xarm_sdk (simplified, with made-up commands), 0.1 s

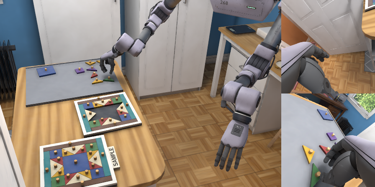R 295 -587 68, 1 -1 -100, 5 -100 1, 23, tips 15 28 124, 22 66 125, 5 66 125, -11 40 66, -27 38 59. L 594 186 104, 0 0 -100, -100 0 0, 96, tips 15 12 123, 26 -105 124, 5 -106 125, -16 -106 122, -40 -102 103. Base. Camera 1418 331 894, -70 -44 -56, -54 84 1
right.set_servo_cartesian([295.2, -587.1, 67.6, 179.6, -0.4, 2.7])
right.set_gripper_position(206)
right.move_thumb(14.7, 27.6, 124.3)
right.move_index(22.1, 65.8, 125.4)
right.move_middle(5.0, 65.8, 125.3)
right.move_ring(-11.3, 40.3, 65.7)
right.move_little(-27.0, 37.6, 59.2)
left.set_servo_cartesian([594.4, 186.0, 103.7, 180.0, -0.1, -90.0])
left.set_gripper_position(850)
left.move_thumb(15.0, 12.0, 123.1)
left.move_index(25.9, -105.4, 124.4)
left.move_middle(5.0, -106.2, 125.3)
left.move_ring(-16.1, -106.3, 121.7)
left.move_little(-39.7, -102.0, 103.2)
base.move(0.0, 0.0, 0.0)

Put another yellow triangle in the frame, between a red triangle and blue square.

right.set_servo_cartesian([255.9, -630.0, 65.6, 180.1, -0.3, -3.8])
right.move_thumb(14.7, 26.9, 124.3)
right.move_index(22.4, 65.1, 125.5)
right.move_middle(5.0, 65.6, 124.8)
right.move_ring(-11.4, 40.3, 65.8)
right.move_little(-27.1, 37.6, 59.3)
left.set_servo_cartesian([594.4, 185.8, 103.7, 180.0, 0.0, -90.0])
base.move(0.0, -0.1, 0.0)
